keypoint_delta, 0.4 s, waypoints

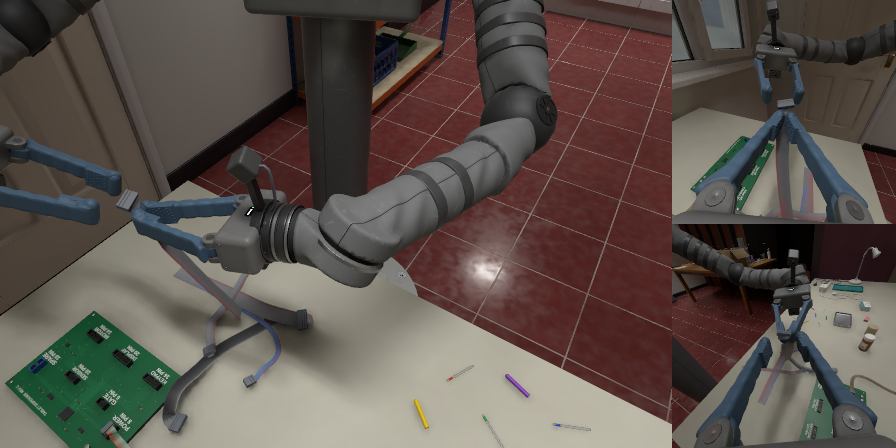R -282 351 397, 95 30 -11, -9 -9 -99, 39. L -226 377 384, -96 13 27, 28 14 95, 0. Camera 593, -1 71 70, 100 1 0

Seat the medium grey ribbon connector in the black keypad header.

R517490505497508485484533496 L500500500
